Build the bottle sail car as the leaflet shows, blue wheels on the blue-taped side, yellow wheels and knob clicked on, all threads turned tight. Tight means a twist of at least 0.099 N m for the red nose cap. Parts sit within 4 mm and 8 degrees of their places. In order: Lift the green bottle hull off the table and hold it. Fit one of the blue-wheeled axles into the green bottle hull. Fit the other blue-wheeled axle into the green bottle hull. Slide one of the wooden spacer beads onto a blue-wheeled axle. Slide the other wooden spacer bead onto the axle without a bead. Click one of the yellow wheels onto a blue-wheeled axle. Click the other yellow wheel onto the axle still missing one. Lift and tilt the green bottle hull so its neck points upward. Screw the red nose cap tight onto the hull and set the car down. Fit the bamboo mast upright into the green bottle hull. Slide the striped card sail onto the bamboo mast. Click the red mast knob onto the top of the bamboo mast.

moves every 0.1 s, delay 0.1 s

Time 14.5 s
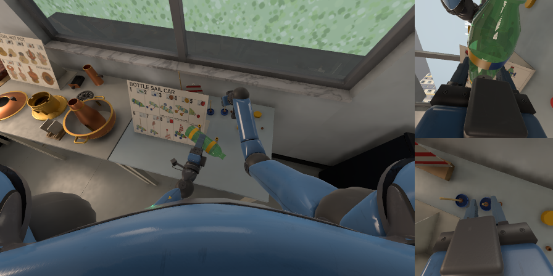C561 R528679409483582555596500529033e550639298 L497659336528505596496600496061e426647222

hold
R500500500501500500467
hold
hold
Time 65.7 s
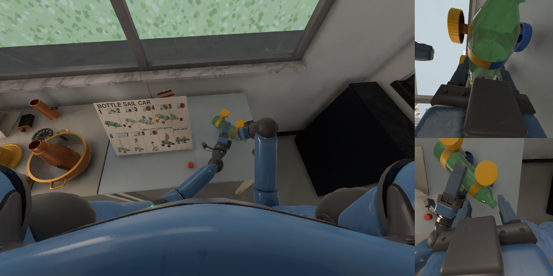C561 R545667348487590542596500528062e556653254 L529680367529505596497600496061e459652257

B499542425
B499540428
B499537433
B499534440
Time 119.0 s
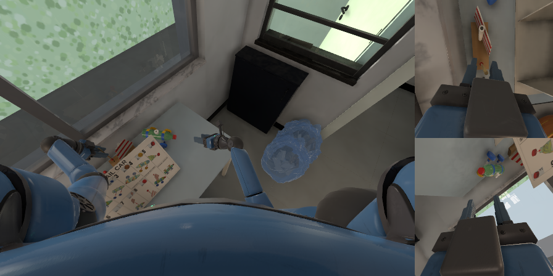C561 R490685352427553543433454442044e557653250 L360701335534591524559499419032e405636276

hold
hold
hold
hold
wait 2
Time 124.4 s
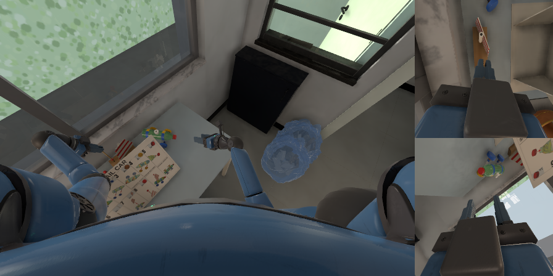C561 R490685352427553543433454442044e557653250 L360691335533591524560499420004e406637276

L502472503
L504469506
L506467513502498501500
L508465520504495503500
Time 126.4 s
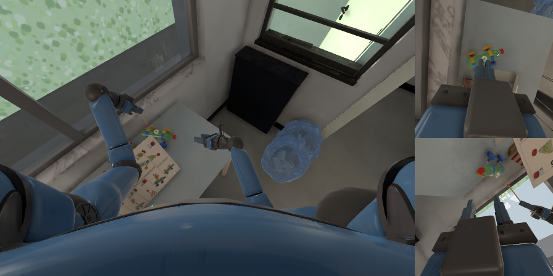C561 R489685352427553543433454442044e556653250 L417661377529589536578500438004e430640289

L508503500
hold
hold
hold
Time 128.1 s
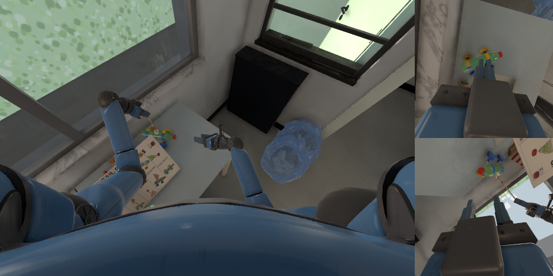C561 R490685352427553543433454442044e557653250 L422668377528588537579500439004e433643285

L500505500
L500505500
L500505500
L500505500
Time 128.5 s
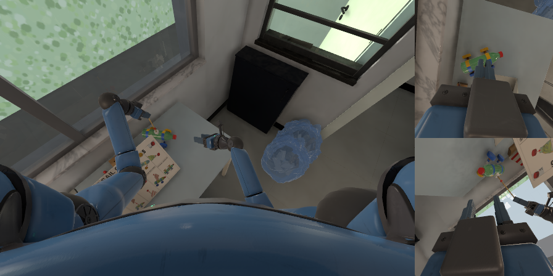C561 R490685352427553543433454442044e557653250 L422671377528588538579500439004e434643285

L500505500
L500505500
L500505500
L500505500
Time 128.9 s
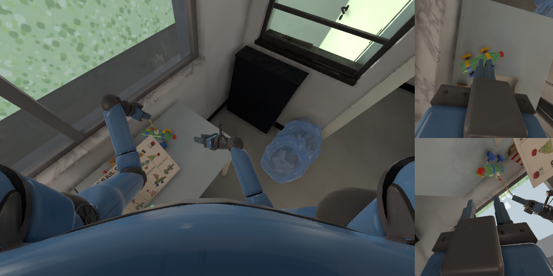C561 R490685352427553543433454442044e557653250 L422673377528588537579500439004e434643284

L500505500
L500505500500500500524
hold
hold
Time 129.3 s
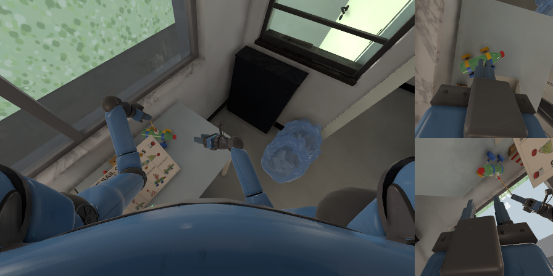C561 R490685352427553543433454442044e557653250 L422676377528588537579500439004e434644284

hold
L500500499
hold
hold
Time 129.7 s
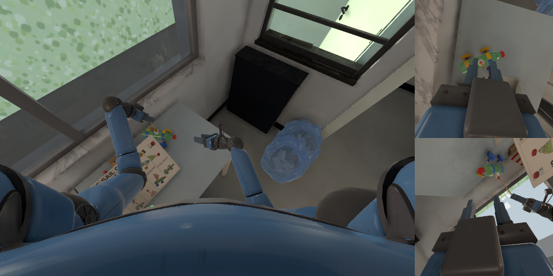C561 R490685352427553543433454442044e557653250 L422676377528588537579500439028e434644283

hold
L500498499
L497490496
L493482492500500500520
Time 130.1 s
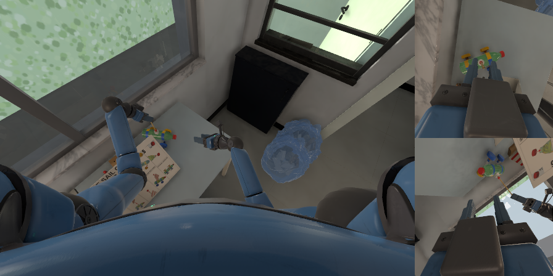C561 R490685352427553543433454442044e557653250 L422676377528588538579500439028e434644283

L487481487
L480487483499498501500
L471503480498496501500
L464519478497494501500
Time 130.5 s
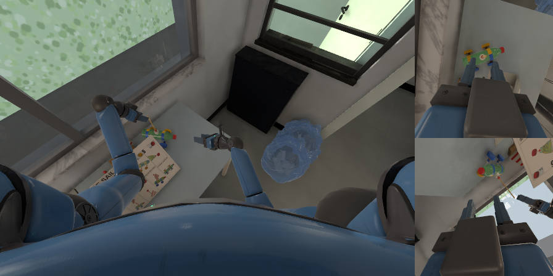C561 R489685352426553543433454442044e556653250 L416669372527589538580501440044e432644282

L460527476496493502500
L459528476497493502500
L459527476497493502500
L459527476497493502500
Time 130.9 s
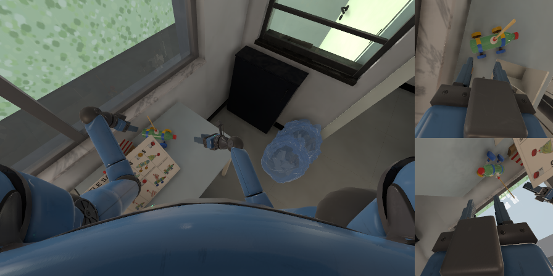C561 R490685352427553543433454442044e557653250 L399679362522591536585500448048e429646276

L460526476497493502500
L462526477497494502500
L466523480497494502500
L471519483498495502500
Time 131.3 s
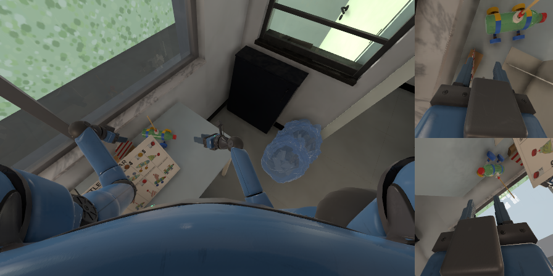C561 R490685352427553543433454442044e557653250 L382691351517593534590499457048e425646272

L478514487498496502500
L485509491
L492504496
L498501499500499500500
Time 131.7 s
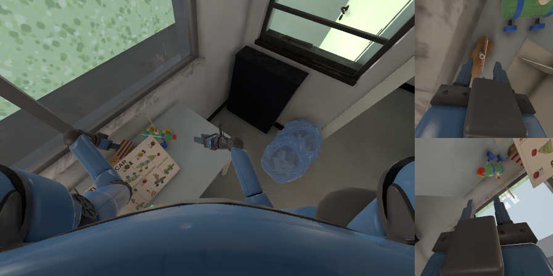C561 R490685352427553543433454442044e557653250 L372698345513594532593500462048e422645271

hold
hold
hold
L501508502
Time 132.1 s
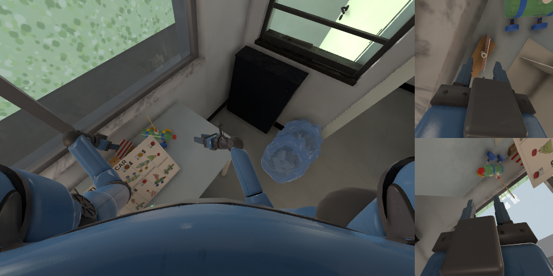C561 R490685352427553543433454442044e557653250 L371698345513594532593500463048e422645271

L502516505
L502519506
L502519506
L503519506
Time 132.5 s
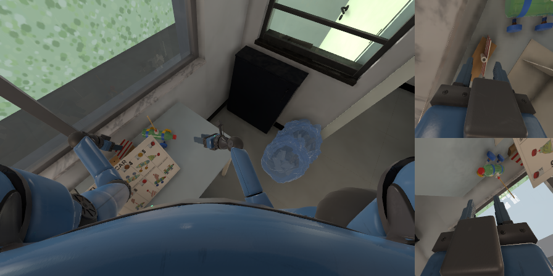C561 R490685352427553543433454442044e557653250 L372705347513594532593500463048e422645272

L503518506
L502515506
L502512504
L501507502
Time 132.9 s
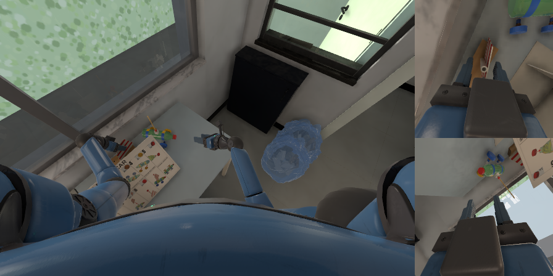C561 R490685352427553543433454442044e557653250 L373712349513594532593500463048e421644274

hold
hold
L501499499500501500497
hold
L500500500500500500500
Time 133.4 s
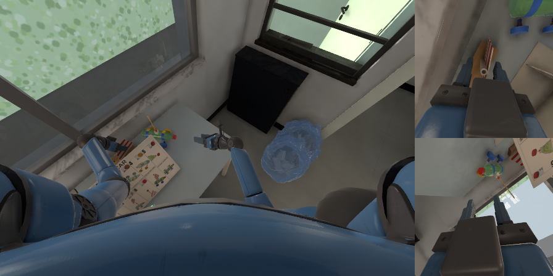C561 R490685352427553543433454442044e557653250 L373713350513594532593500462048e421644275

L500500500500500500497
hold
L500499500500500500497
hold
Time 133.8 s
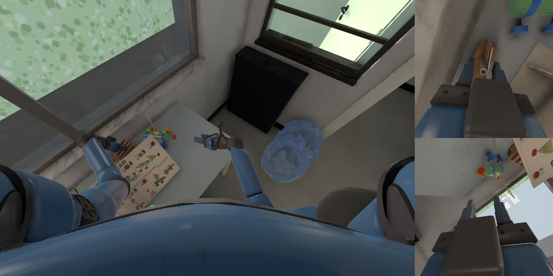C561 R490685352427553543433454442044e557653250 L373713350513594532593500462042e421644275

L500500500500500500497
hold
L500500500500500500497
hold
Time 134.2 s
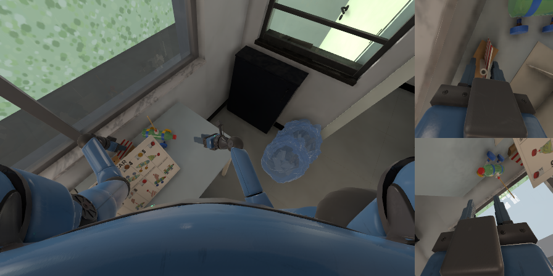C561 R490685352427553543433454442044e557653250 L373714350513594532593500462036e421644275

L500499500500500500497
hold
L500499499500500500497
L500500499
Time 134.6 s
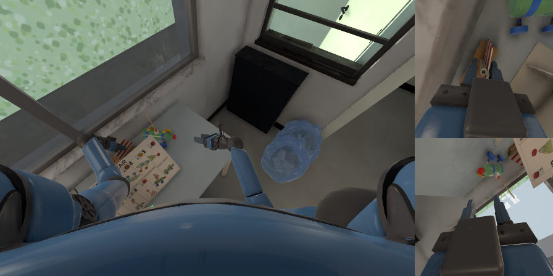C561 R490685352427553543433454442044e557653250 L373713350513594532593500462030e421644275

L500500500500500500497
hold
L500500500500500500497
hold
